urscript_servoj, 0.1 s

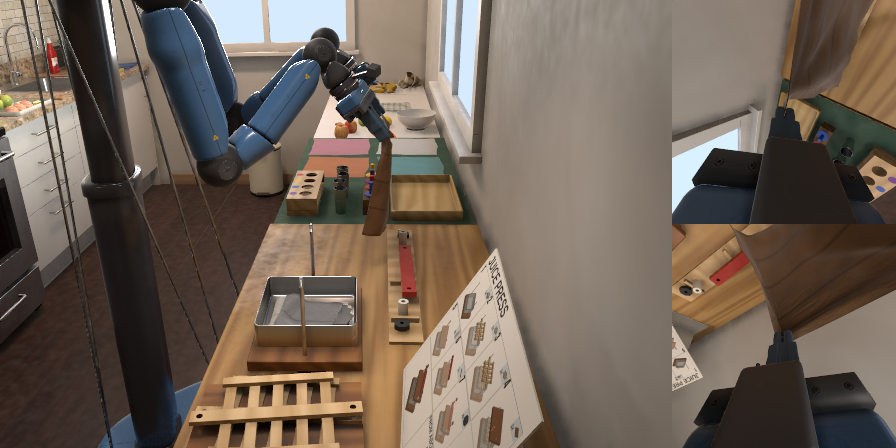R joints -22 6 130 -19 -101 -138, 515 -119 355, 61 -10 -79, 42 88 21, 1. L joints -12 9 125 -1 -96 -88, 556 117 354, 61 -11 -79, -77 14 -62, 2. Torso joints 842. Base. Camera 232 -1426 709, 12 91 -40, 99 -14 -3
servoj([-0.3777, 0.1031, 2.2663, -0.3292, -1.7684, -2.4134]) # right
rq_move(251) # right
servoj([-0.2121, 0.1618, 2.1838, -0.0175, -1.6784, -1.5429]) # left
rq_move(250) # left
set_torso([0.842])
set_base([0.000, 0.000, 0.0000])

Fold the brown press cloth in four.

servoj([-0.3795, 0.1036, 2.2650, -0.3391, -1.7714, -2.4101]) # right
rq_move(254) # right
servoj([-0.2103, 0.1617, 2.1823, -0.0198, -1.6769, -1.5436]) # left
rq_move(255) # left
set_base([0.000, 0.000, 0.0004])
